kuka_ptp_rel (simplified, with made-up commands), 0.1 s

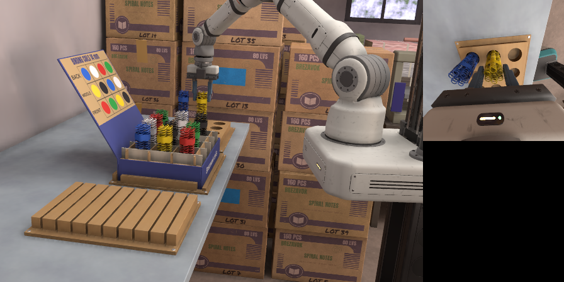R joints 52 50 73 0 56 48, 466 -521 117, 0 0 -100, -98 18 0, 42. Torso joints 544. Base. Camera 458 1178 447, -2 -96 -28, -100 1 4

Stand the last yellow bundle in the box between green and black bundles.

GRIP(34.9)
